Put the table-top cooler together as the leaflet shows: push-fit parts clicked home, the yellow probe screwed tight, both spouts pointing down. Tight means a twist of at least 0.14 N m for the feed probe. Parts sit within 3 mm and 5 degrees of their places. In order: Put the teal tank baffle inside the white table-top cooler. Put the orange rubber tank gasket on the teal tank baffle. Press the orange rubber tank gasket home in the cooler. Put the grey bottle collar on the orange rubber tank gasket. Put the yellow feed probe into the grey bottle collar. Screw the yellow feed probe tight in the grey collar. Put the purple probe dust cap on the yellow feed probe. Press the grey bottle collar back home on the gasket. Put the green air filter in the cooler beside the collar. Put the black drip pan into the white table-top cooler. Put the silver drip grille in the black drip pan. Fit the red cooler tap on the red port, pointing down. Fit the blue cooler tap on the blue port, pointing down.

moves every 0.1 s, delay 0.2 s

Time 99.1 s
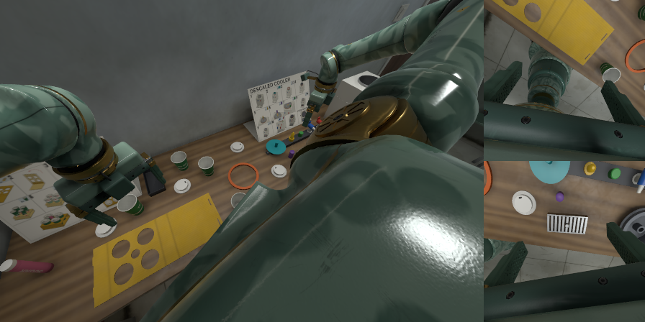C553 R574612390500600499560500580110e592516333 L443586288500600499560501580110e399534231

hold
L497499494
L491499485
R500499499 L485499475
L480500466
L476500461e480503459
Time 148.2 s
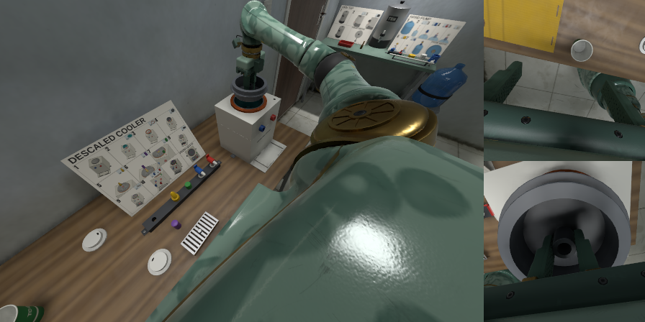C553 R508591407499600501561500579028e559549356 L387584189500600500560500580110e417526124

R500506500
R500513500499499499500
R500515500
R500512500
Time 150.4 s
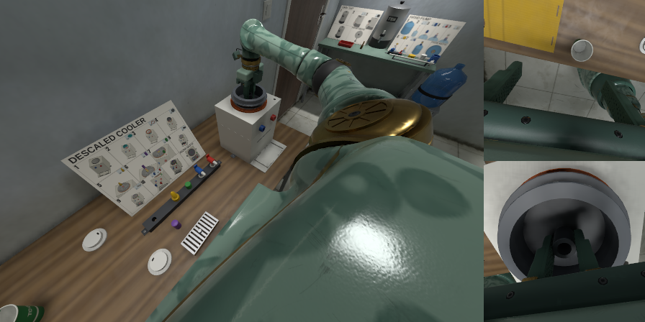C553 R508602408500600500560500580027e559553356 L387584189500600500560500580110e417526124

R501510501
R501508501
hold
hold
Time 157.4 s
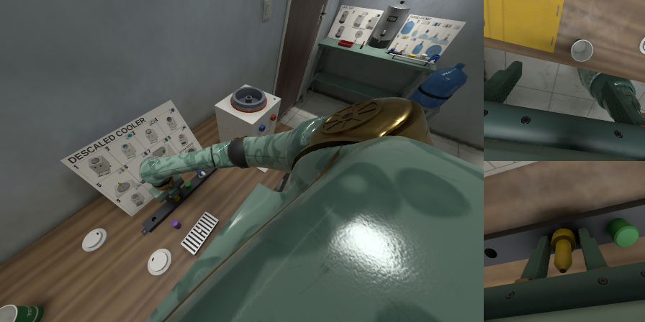C553 R432662321500600500561500580029e502591327 L387584189500600500560500580110e417526124

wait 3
R501489500
R502479501
R506473508500495500500
R512470515500490500500
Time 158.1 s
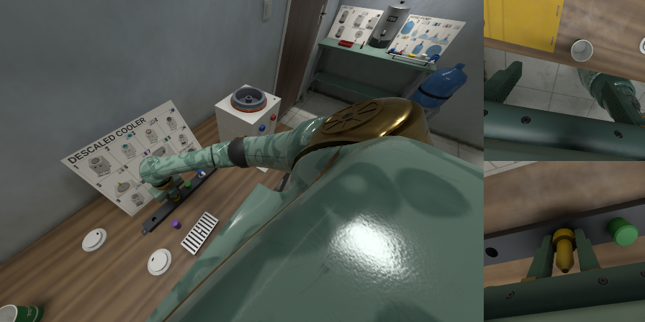C553 R432658321500600500561500580029e503590329 L387584189500600500560500580110e418526124

R518467522500486499500
R522464527500483499500
R523463529500482499500
R524463529500482499500
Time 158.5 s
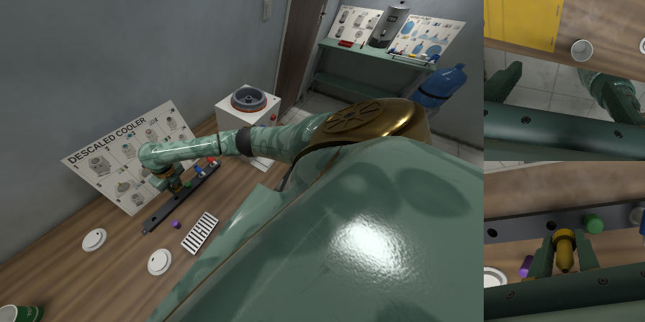C553 R438645329500600501547500588029e511584339 L387584189500600500560500580110e417526124

R524463529500482499500
R524464529500482499500
R525464529500482499500
R526464529500482500500
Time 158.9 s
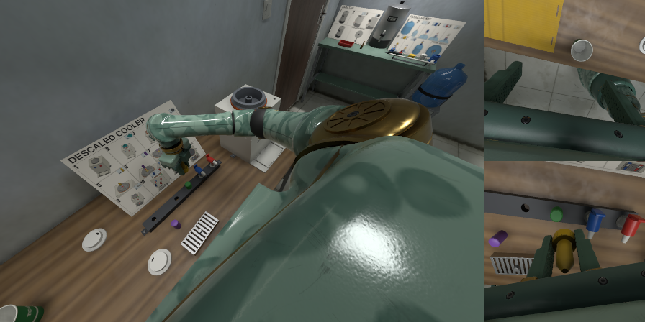C553 R447629341499600501522499598029e521575348 L387584189500600500560500580110e417526124

R526465529500482500500
R526466529500481499500e522482510
R527466529500481499500e522483508
R527467530500482499500
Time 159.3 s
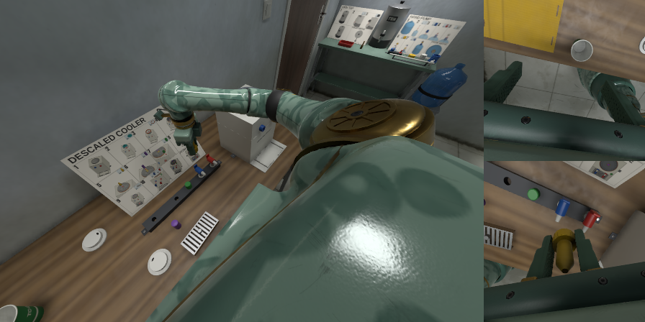C553 R458614354499600501495499600029e532567354 L387584189500600500560500580110e417526124

R528469530500482499500
R529470530500482500500
R530472531501482500500
R531474531501482500500
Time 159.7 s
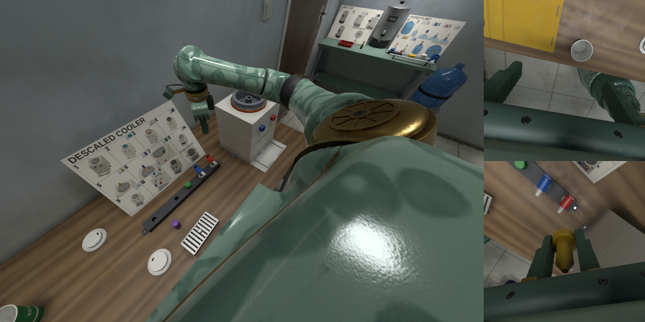C553 R470600367500600500467500594029e542559357 L387584189500600500560500580110e417526124

R532477532500482499500
R533481534500483499500
R534487535501483500500e516496498
R535492535501482500500e514500497
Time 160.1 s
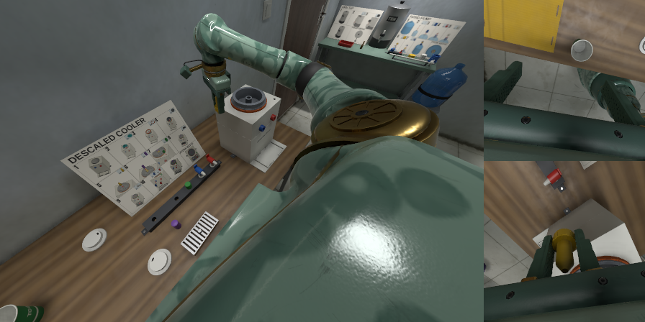C553 R483590381500600500443500582029e551553358 L387584189500600500560500580110e417526124

R534497535501482500500
R532501535501483500500
R528504531501485499500
R523506527502488499500
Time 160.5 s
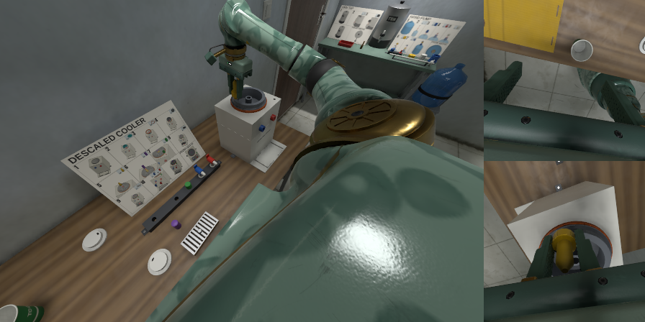C553 R498587396499600500423499564029e556553356 L387584189500600500560500580110e417526124

R516505520502491500500
R511504513501494500500
R505502506500497499500
R501501501
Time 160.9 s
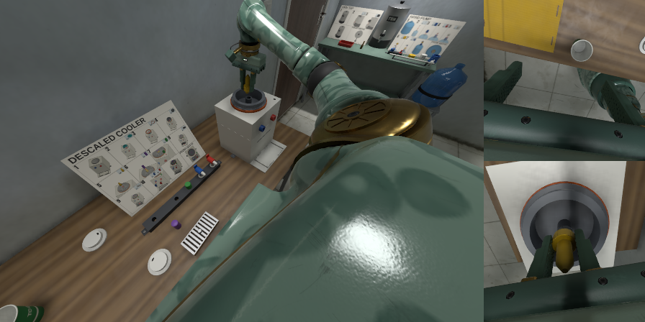C553 R507589407499600500413499550029e556555356 L387584189500600500560500580110e417526124

hold
hold
R500508500501500500508
R500515500
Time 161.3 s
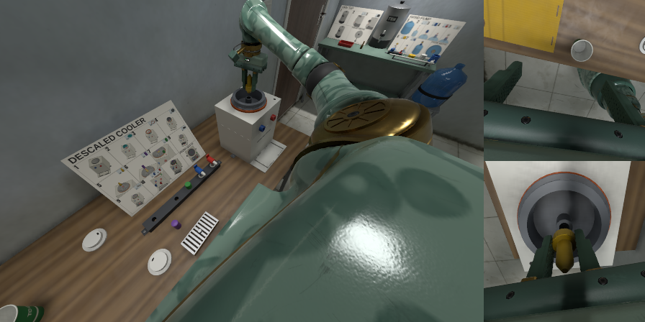C553 R508589408500600500412500548029e555555356 L387584189500600500560500580110e417526124

R500514499
R500509499
R500505500
R500503500
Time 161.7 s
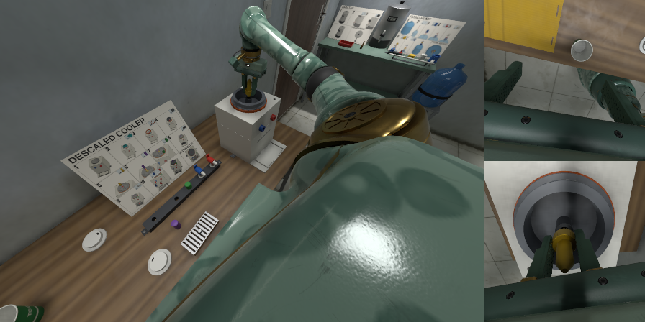C553 R508595407500600501412499548029e556557355 L387584189500600500560500580110e417526124

R500504500
R500505499
R500503499
hold
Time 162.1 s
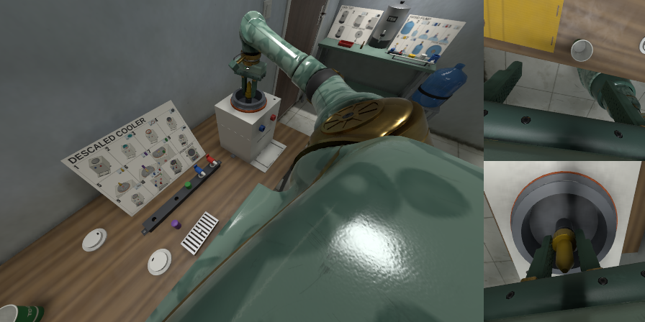C553 R508597407500600501412499548030e556558355 L387584189500600500560500580110e417526124

hold
R500501500499506499509
R500501500499515499500
R500501500499531500500e498499501
R500501500499546500500
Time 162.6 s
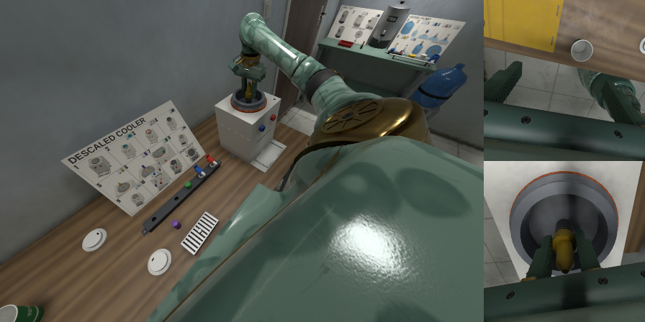C553 R508597408501600500416501554030e555558355 L387584189500600500560500580110e417526124

R500501500500552500500
R500501500500553500500
R500500500500553501500
R500500500500553501500
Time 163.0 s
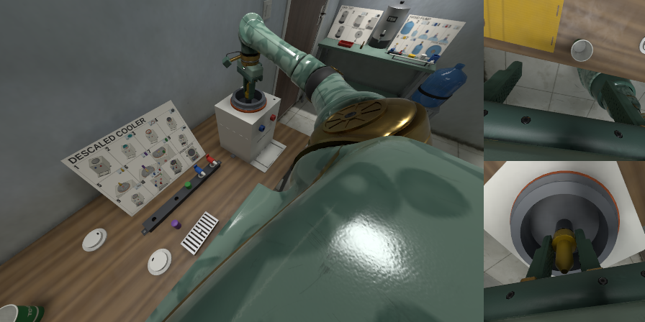C553 R508597408501600500467500595030e556556356 L387585189500600500560500580110e417526124

R501500500500553500500
R501500500500552500500
R500500500500552501500
R500500500500553501500
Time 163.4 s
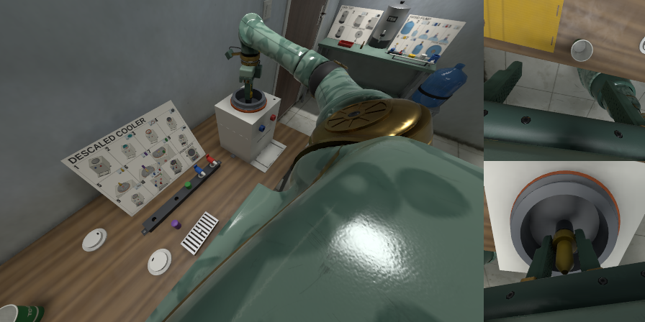C553 R508597408501600500545500589030e557553356 L387585189500600500560500580110e417526124

R500500500500553500500
R500499500500552500500
R500499500500552501500
R500499499500552501500
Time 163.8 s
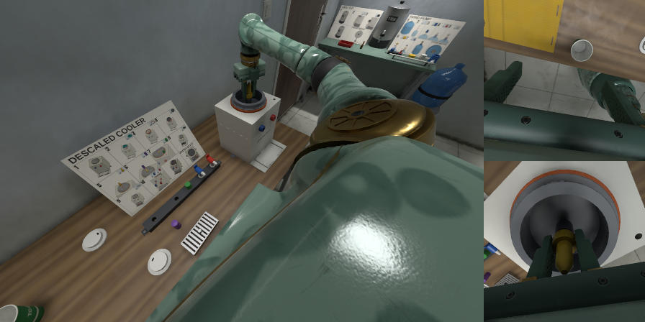C553 R508598408501600500595499530029e558551356 L387584189500600500560500580110e417526124

R500499499500552500500
R500499500500553500500
R500499500500553501500
R500499500500549501500
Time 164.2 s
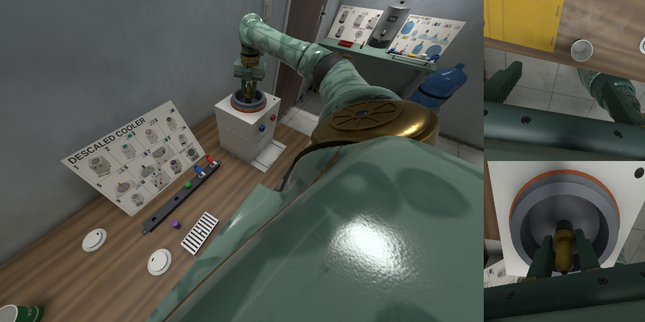C553 R508598408501600500589499454029e558549356 L387584189500600500560500580110e417526124

R500499500500531500500
hold
hold
hold
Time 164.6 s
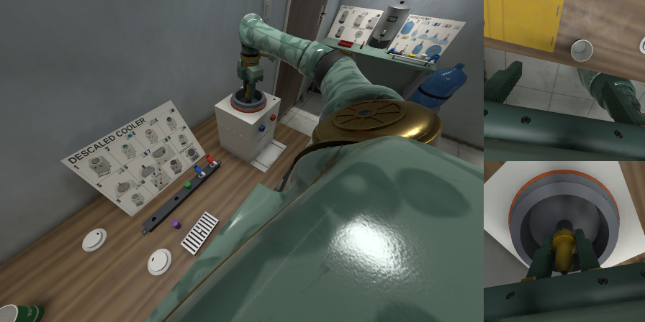C553 R508598408501600500549499413029e558548357 L387584189500600500560500580110e417526124

R500499500500500500514
R500499500500500500509
hold
hold
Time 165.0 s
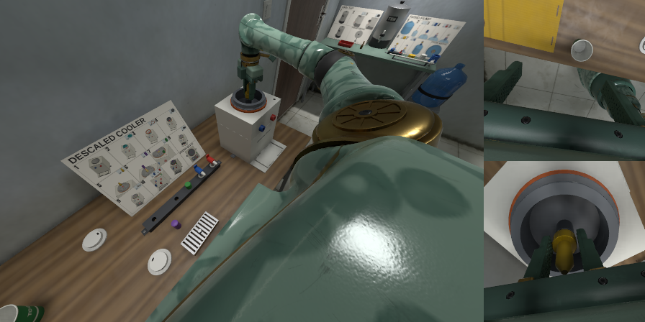C553 R508597408501600500549499413038e558548357 L387584189500600500560500580110e417526124

R500500499500488500500
R500500499500468500500
R500500500500454500500
R500499500500449500500
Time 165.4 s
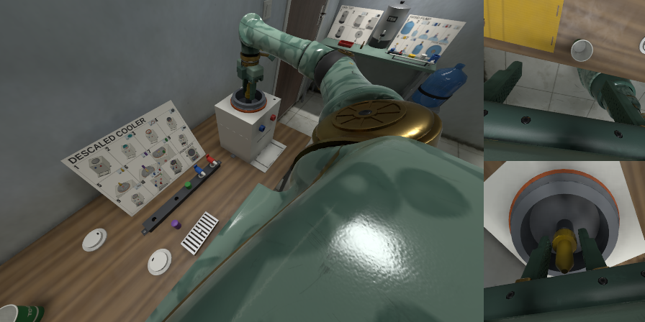C553 R508598408501600500567499426038e558548357 L387584189500600500560500580110e417526124

R500500500500449500500
R501500500500449500500
R501499500500449500500e499507499
R500499500500449500500
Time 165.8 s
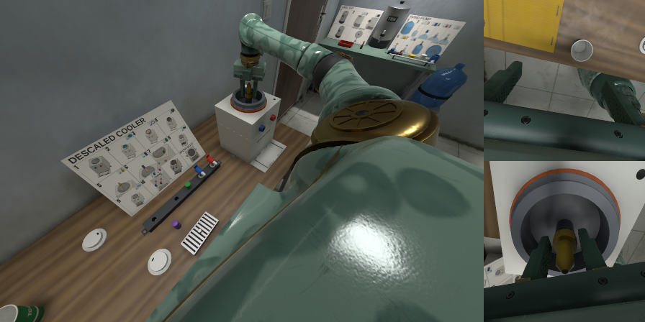C553 R508598408501600500600499494038e558550356 L387584189500600500560500580110e417526124

R500500500500449499500
R500500500501449499500
R500500499501449500500
R501500499500449500500
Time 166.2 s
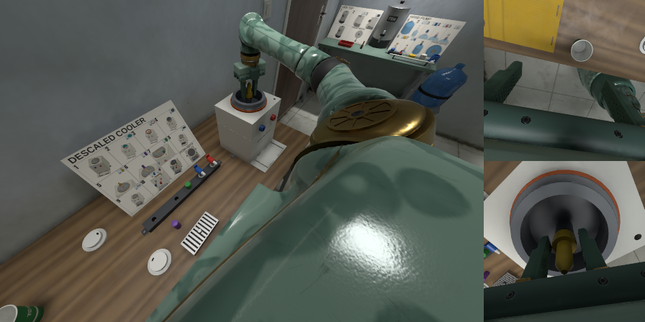C553 R508597408501600500576499565038e557552356 L387584189500600500560500580110e417526124

R501500500500449499500
R500499500500449500500
R500499500500449500500
R500500500500449499500
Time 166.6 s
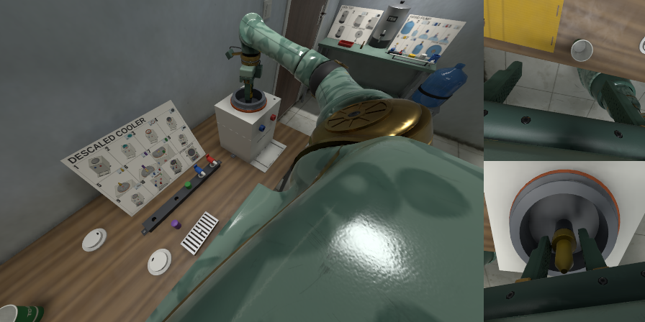C553 R508597408501600500508500600038e557554356 L387584189500600500560500580110e417526124

R500500500500449499500e495509499
R500500500500449500500
R500500499500449500500
R501499500500449500500
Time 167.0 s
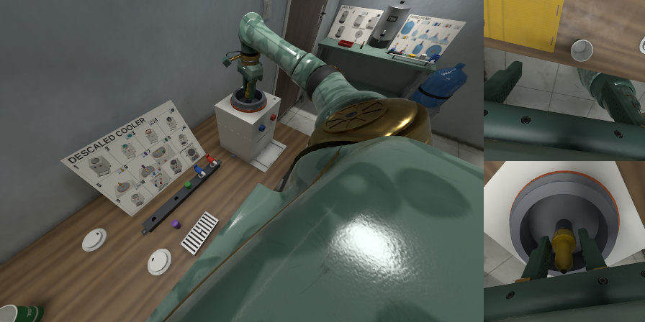C553 R508597408501600499436501577038e555557356 L387584189500600500560500580110e417526124

R500500500500449500500
R500500500501449500500e495510498
R500500499501449500500
R501500499500449500500
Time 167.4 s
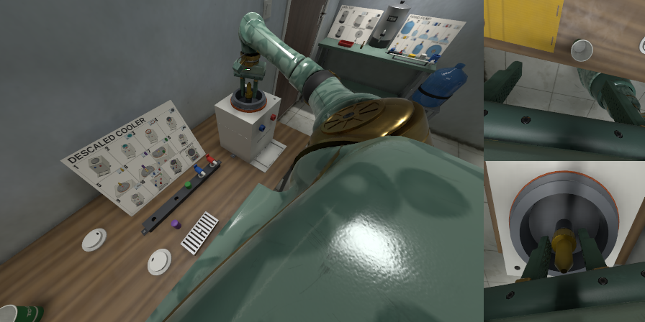C553 R508597408501600500401501510038e554560355 L387584189500600500560500580110e417526124

R501499500500449499500
R500499500500449499500e497502500
R500500500500450500500e501498500
R500500500500449500500
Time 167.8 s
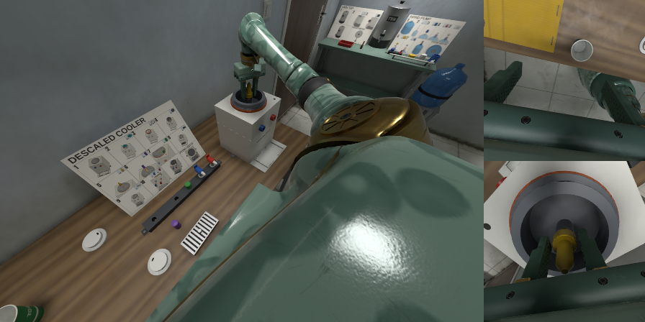C553 R508597408501600500421501438038e552563355 L387584189500600500560500580110e417526124

R501500500500460500500
R500500500500481500500
hold
hold
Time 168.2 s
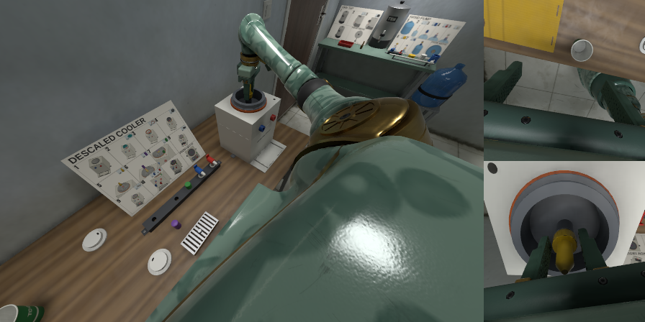C553 R508598408501600500466500406038e551564354 L387585189500600500560500580110e417526124

hold
R501499499
R501498498500500500497
hold
R500499500500500500497
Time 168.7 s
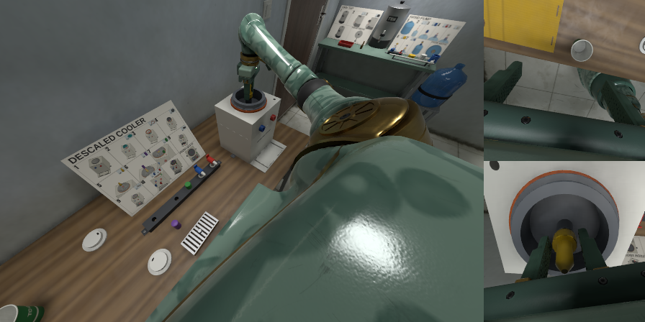C553 R508597407501600500466500406035e552563354 L387584189500600500560500580110e417526124

hold
R500500500500500500497
hold
R500500499500500500497
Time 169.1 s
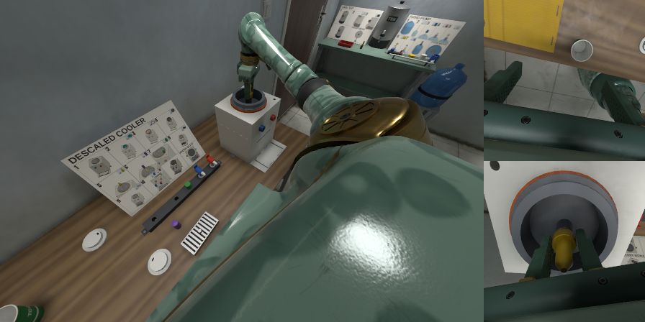C553 R508597408501600500466500406030e552563354 L387584189500600500560500580110e417526124

hold
R500500499500501500500
R500500500500507500496
R500500500500515500509
R500500500500531500500
R500500500500546500500
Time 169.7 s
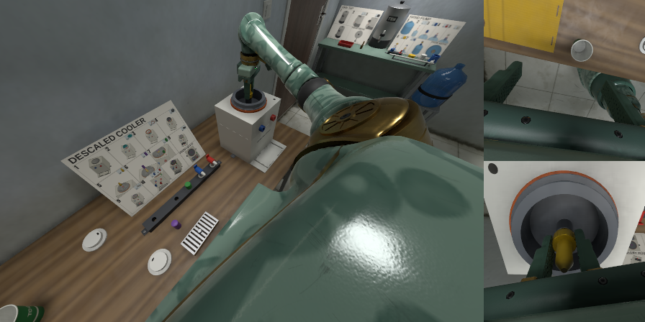C553 R508597408501600500456501410029e552563355 L387585189500600500560500580110e417526124

R500499500500552501500
R500499500500553501500
R500499500500553500500
R500499500500554500500
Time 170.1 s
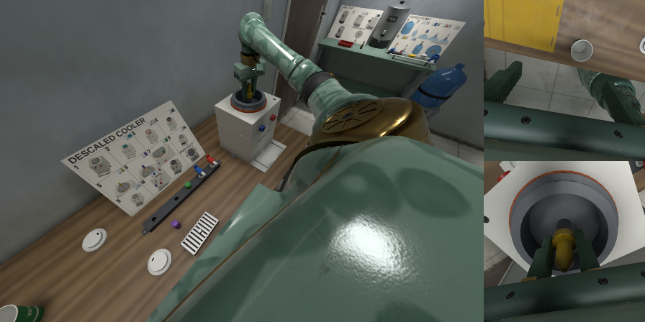C553 R508597408501600500407501464029e554559355 L387584189500600500560500580110e417526124

R500499500500553500500
R500499500500553500500
R500499500500554500500
R500499500500554500500
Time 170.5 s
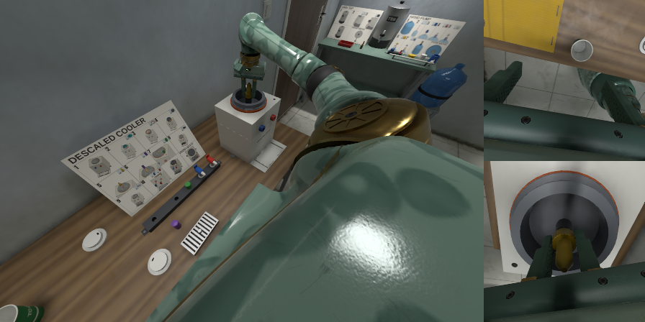C553 R508597408501600500409501542029e556555356 L387584189500600500560500580110e417526124

R500499500500553500500
R500499500500553500500
R500499500500553501500
R500499500500554501500
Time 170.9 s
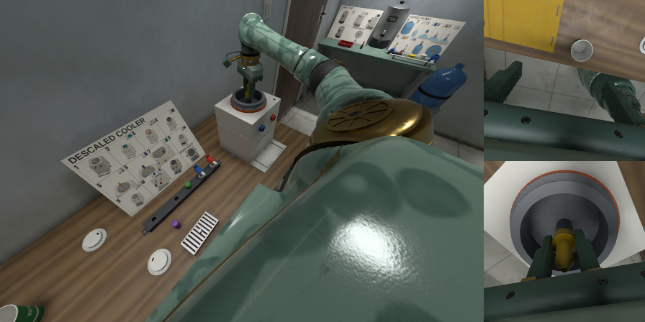C553 R508597408501600500468501595029e557553356 L387584189500600500560500580110e417526124

R500499500500554500500
R500499500500553500500
R500498500500554500500
R500498500500553500500
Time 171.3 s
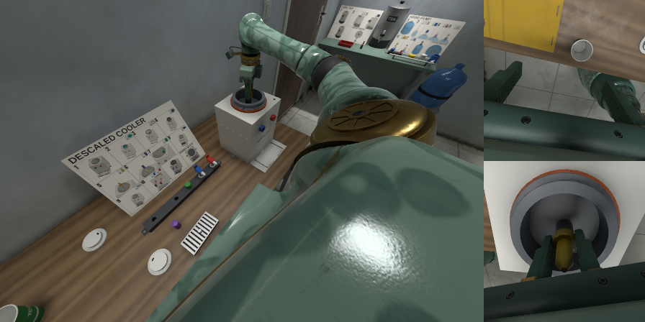C553 R508597408501600500547500588029e558550356 L387584189500600500560500580110e417526124

R500499500500553501500
R500499500500553501500
R500499500500554500500
R500499500500553500500
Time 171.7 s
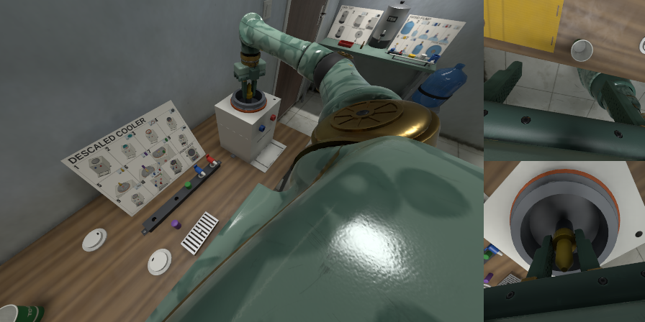C553 R508597408501600500596499527029e558549357 L387584189500600500560500580110e417526124

R500499500500553500500
R500499500500553500500
R500499500500553500500
R500499500501550501500
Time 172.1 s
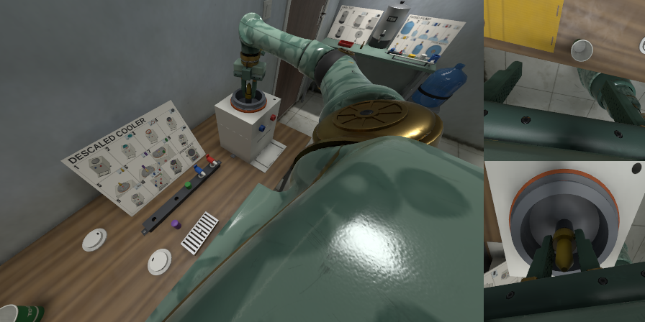C553 R508597408501600499586499450029e558547357 L387584189500600500560500580110e417526124

R500499500501531501500
R500499500500511500500
hold
hold
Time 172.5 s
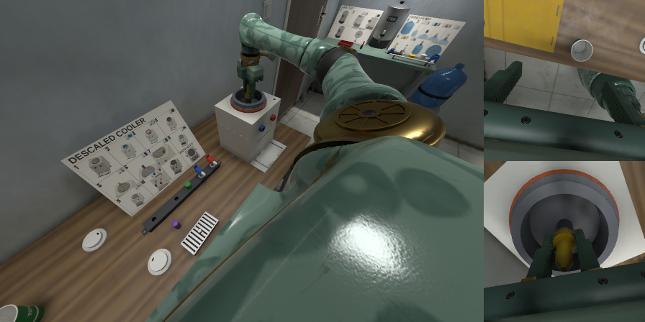C553 R508597408501600500553499415029e559546357 L387584189500600500560500580110e417526124

R500499500500500500515
R500499500500500500509
hold
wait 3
R500500500500496500500
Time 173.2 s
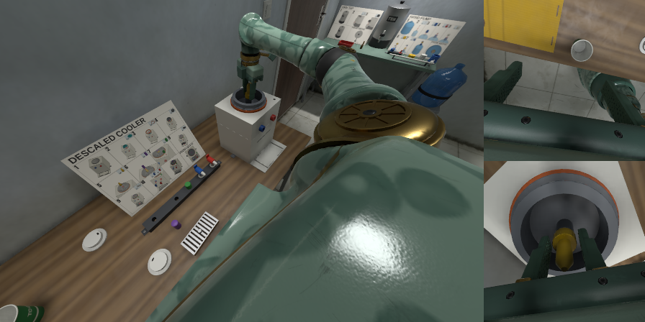C553 R508597408501600500553499415038e559546357 L387584189500600500560500580110e417526124

R500500500500477500500
R501500499500457500500
R500499499500448500500
R500499500500446500500
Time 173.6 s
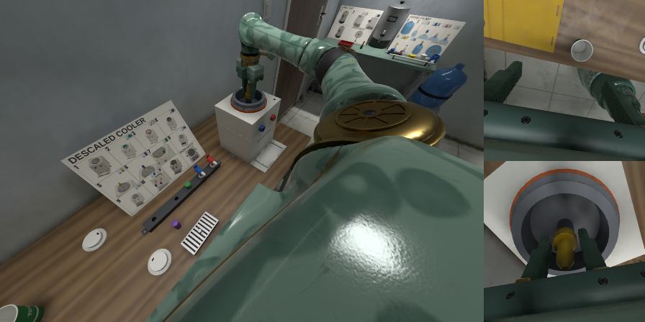C553 R508597408501600500572499430038e559547357 L387584189500600500560500580110e417526124

R500500500500445500500
R500500500500445500500
R500500500500446500500
R501499500500446499500
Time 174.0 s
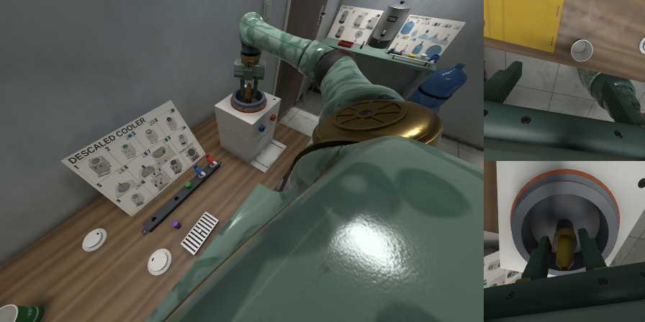C553 R508597408501600500600499505038e558548357 L387585189500600500560500580110e417526124

R501499499501446499500
R500500499501445500500
R501500500500445500500e498509499
R500499500500446500500
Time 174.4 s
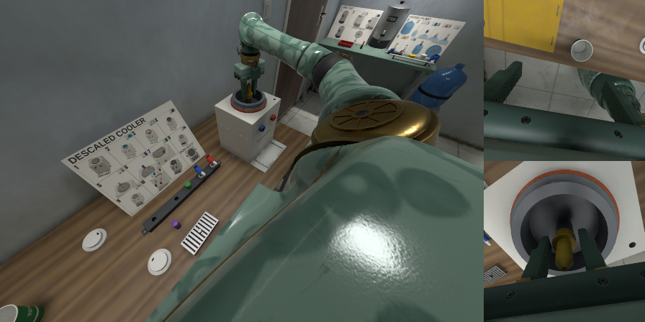C553 R508597407501600500565499576038e558550356 L387585189500600500560500580110e417526124

R500500500500446499500
R500500500500446499500
R500500500500446500500
R500500500500445500500
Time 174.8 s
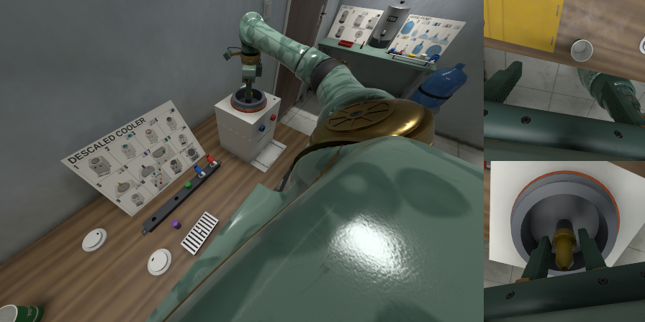C553 R508597408501600500488500599038e557553356 L387584189500600500560500580110e417526124

R501499500501446500500
R501499499501446500500
R500499499500445499500
R500500500500445499500
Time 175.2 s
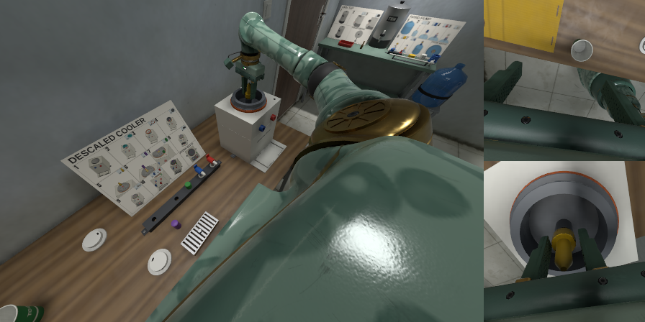C553 R508597408501600500419501559038e557555356 L387584189500600500560500580110e417526124

R500500500500446500500
R500500500500446500500
R500500500500447500500e495510498
R500500500500446500500
